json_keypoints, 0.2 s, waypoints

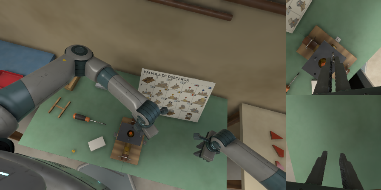R 427 -434 148, 0 0 -100, 99 -12 0, 31. L 385 -126 217, -1 -1 -100, -56 -83 1, 8. Base. Camera 165 -131 1037, 45 8 -89, 36 -93 10
{"right": {"points": [427.1, -433.9, 267.6, 402.0, -431.3, 147.6, 452.1, -437.6, 147.6]}, "left": {"points": [387.0, -124.7, 337.0, 377.5, -137.1, 217.3, 393.1, -114.1, 216.8]}, "base": [0.0, 0.0, 0.000]}

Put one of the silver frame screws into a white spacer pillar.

{"right": {"points": [427.1, -433.7, 267.5, 402.0, -431.3, 147.5, 452.1, -437.6, 147.5]}, "left": {"points": [386.9, -124.8, 331.1, 379.7, -134.1, 211.3, 390.9, -117.6, 211.0]}, "base": [0.1, 0.0, 0.000]}
